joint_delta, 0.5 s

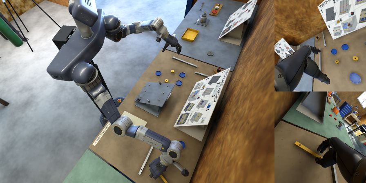R joints 35 62 -37 35 -3 -104 109, 519 -531 33, 0 0 -100, -63 -78 0, 22, tips 15 28 124, 24 65 126, 6 65 125, -10 40 67, -22 39 59. L joints 65 67 -65 113 53 -90 33, 482 270 201, 0 0 -100, -100 0 0, 96, tips 15 12 123, 23 -106 124, 6 -106 125, -10 -40 66, -21 -39 60. Torso joints 619. Base. Camera 504 -594 1008, -20 50 -84, 97 23 -10

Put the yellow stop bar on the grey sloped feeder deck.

R493494502475498527510482t500509500i500488499m500492500r500500500l500500500 Lt500500500i499500500m500500500r500500500l500500500 B500500500
